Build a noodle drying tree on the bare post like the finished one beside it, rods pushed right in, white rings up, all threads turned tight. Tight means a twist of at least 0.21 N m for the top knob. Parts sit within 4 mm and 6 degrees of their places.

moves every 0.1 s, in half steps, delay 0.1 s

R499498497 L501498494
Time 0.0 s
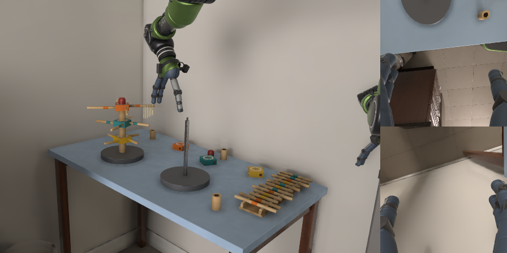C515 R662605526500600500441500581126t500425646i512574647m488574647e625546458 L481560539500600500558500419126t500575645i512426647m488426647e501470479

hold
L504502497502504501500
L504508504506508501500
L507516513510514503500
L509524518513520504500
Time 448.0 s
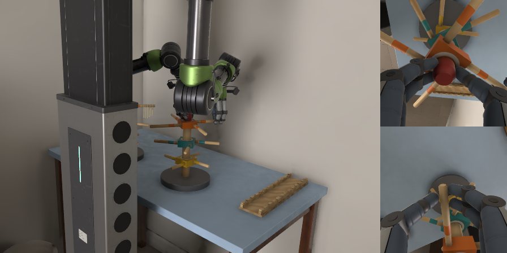C515 R528585592500600500533500406013t500485645i512514646m488515646e503545496 L498578577508599490572501570023t500523645i512484646m488482646e397542580

L501496498500560496500t500501500i500499500m500499500
L499496497499526497500t500502500i500498500m500498500
L499496497500494500500t500503500i500497500m500497500
L497498496500460500500t500503500i500497500m500496500
L497500496500424500500t500503500i500497500
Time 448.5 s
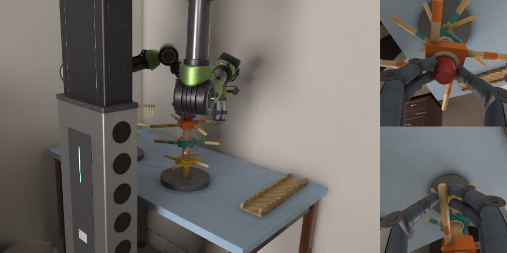C515 R528585592500600500533500406013t500485645i512514646m488515646e503545496 L498577577505599487593500537028t500526645i512482646m488480647e395541576

L497500496500396500500
L499498497500380500500t500500501i500495500m500496500
L501498498503378499500t500496501i500504501m500505500
L502498496503388499500t500496500i500504501
L502498496503412499500t500494500m500505500
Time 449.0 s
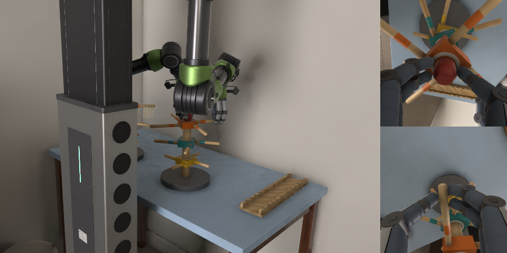C515 R528585592500600500533500406013t500485645i512514646m488515646e503545496 L498577577512599493545501589033t500527646i512478646m488476647e401543581

L500498496500442500500t500494500i500506500m500506500
L499498497500474500500t500499500i500506500m500501500
L496500498499506502500t500496499i500504499m500503499
L498500499499540502500t500490496i500507497m500507497
L497500501500576500500t500484494i500511495m500511496
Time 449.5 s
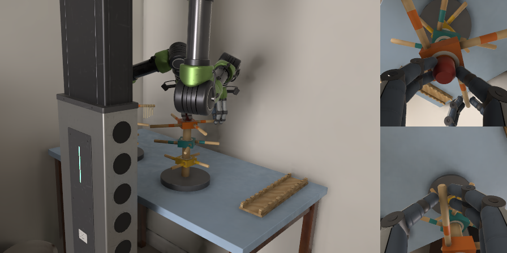C515 R528585592500600500533500406013t500485645i512514646m488515646e503545496 L498577577514599499507500600025t500524646i512483648m488481647e408544581

L497500501500604500500t500484494i500511495m500511496
L498498499501622498500t500484494i500512495m500511496
L500496500501622498500i500511496
L500496500502612496500
L500496500500588496500t500492497i500505498m500505498
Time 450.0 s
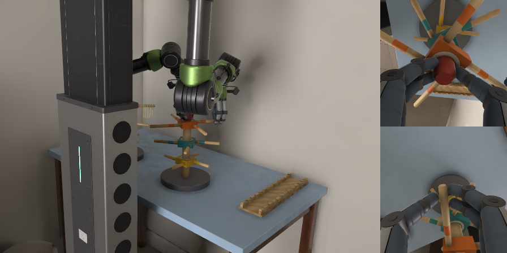C515 R528585592500600500533500406013t500485645i512514646m488515646e503545496 L498578577508599490572502570022t500523645i512485646m488483646e397542580

L501496498500558496500t500499500i500501500m500500501
L499496497499524497500t500501500i500499500m500498500
L499496497501494498500t500502500i500497500m500497500
L497498496500460500500t500503500i500497500m500496500
L497500496500426500500t500504500i500492500m500494500
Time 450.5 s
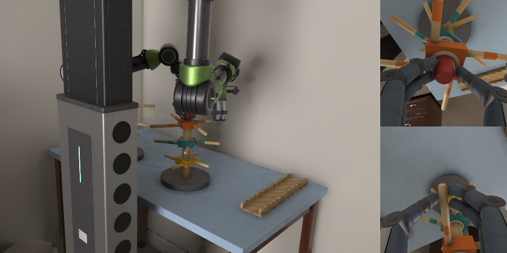C515 R528585592500600500533500406013t500485645i512514646m488515646e503545496 L498577577505599487593500537027t500525646i512482647m488480647e395541576

L497500496500396500500t500505500i500492500
L499500497500380500500i500494500
L501498498503378499500t500495500i500505500m500505500
L502496496503388499500t500495500i500505500m500505500
L502496496503412499500t500495500i500505500m500505500
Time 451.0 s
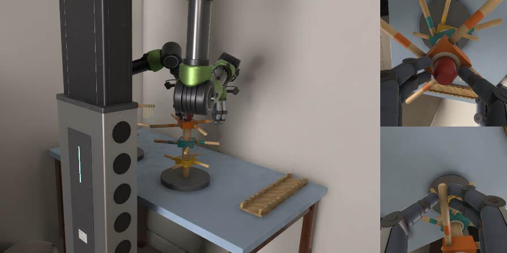C515 R528585592500600500533500406013t500485645i512514646m488515646e503545496 L498577577512599493545501589037t500529646i512475647m488476647e401543581

L499498497500442500500t500495500i500506500m500505500
L499500497500476500500t500495500m500505500
L496500498499506502500t500500499i500506500m500502500
L498500499499540502500t500496499i500503499m500503499
L497500501500576500500t500490496i500506497m500507497
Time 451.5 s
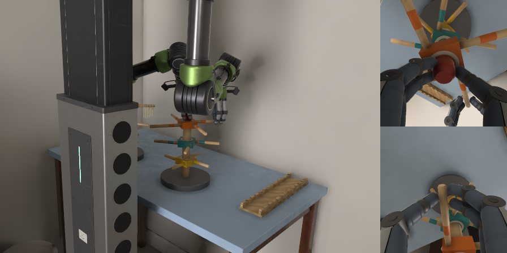C515 R528585592500600500533500406013t500485645i512514646m488515646e503545496 L498577577514599499507500600026t500524646i512482647m488481647e408544581

L497500501500604500500t500484495i500510496m500511496
L497498501500620500500t500484494i500511495
L500498500501620498500i500511496
L500498500500612496500
L500496500500588496500t500492498i500505498m500505498
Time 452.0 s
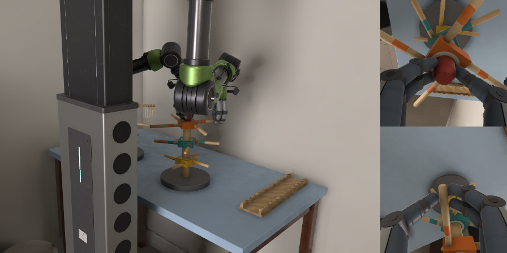C515 R528585592500600500533500406013t500485645i512514646m488515646e503545496 L498578577508599490571502570023t500523645i512483646m488483646e398542580

L499496497500558496500t500501500i500500501m500501500
L499496497499526497500t500502500i500498500m500499500
L499498497501496498500t500503500i500497500m500497500
L496498498500460500500t500503500i500497500m500496500
L496500498500424500500t500503500i500497500m500496500
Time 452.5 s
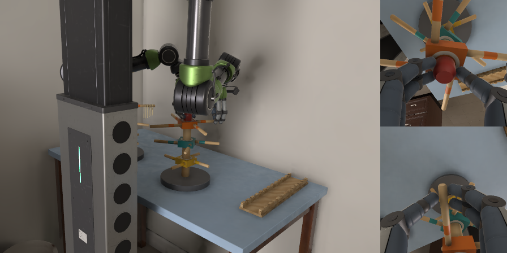C515 R528585592500600500533500406013t500485645i512514646m488515646e503545496 L498577577505599487593500537028t500526645i512481647m488481647e395541576

L497500496500396500500
L499500497500380500500
L502498496501378498500t500496500i500505500m500505500
L502496496503388499500m500505500
L502496496503412499500t500496500i500505500m500505500
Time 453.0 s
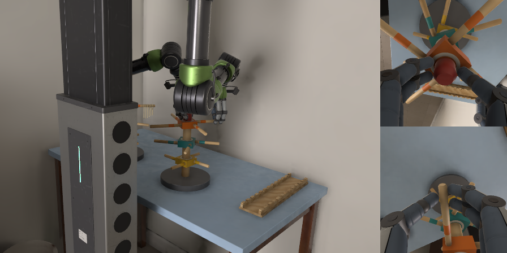C515 R528585592500600500533500406013t500485645i512514646m488515646e503545496 L497577577512599493545501589033t500528645i512479647m488478647e401543581

L499498497502442501500t500496500i500505500m500501500
L499500497500468500500t500499500i500501500m500501500
L498500499499486502500t500495498i500505498m500506498
Lt500489496i500509496m500511496
Lt500486495i500511495m500513495
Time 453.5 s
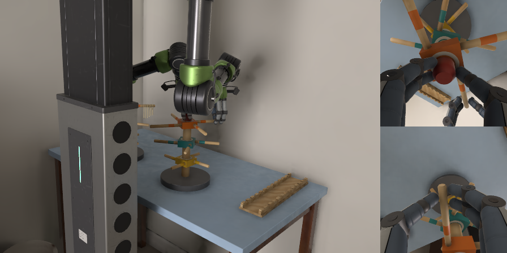C515 R528585592500600500533500406013t500485645i512514646m488515646e503545496 L498577577514599500503500600026t500524645i512483647m488481647e409544581

hold
Lt500487496i500511496m500513496
L498498499500508500500
L498498499500520500500
L498498499500544500500
L500498500500574500500
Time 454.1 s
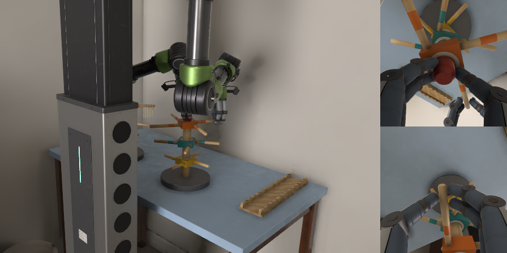C515 R528585592500600500533500406013t500485645i512514646m488515646e503545496 L498577577513599499507500600023t500523644i512484646m488482646e409544581

L500498500501600498500
L500498500501616498500
L500498500499616497500
L500498500499608497500
L501496498499584497500t500493498i500505498m500506498
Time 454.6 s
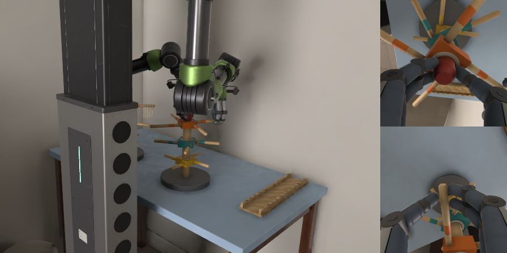C515 R528585592500600500533500406013t500485645i512514646m488515646e503545496 L498577577509599490570501571023t500523645i512485646m488482646e397542580

L501496498501556498500t500500499i500500501m500501500
L499498497501524498500t500502500i500499500m500499500
L499498497501494498500t500503500i500498500m500497500
L497500496500460500500t500503500i500497499m500496499
L497500496500426500500t500503500i500497499
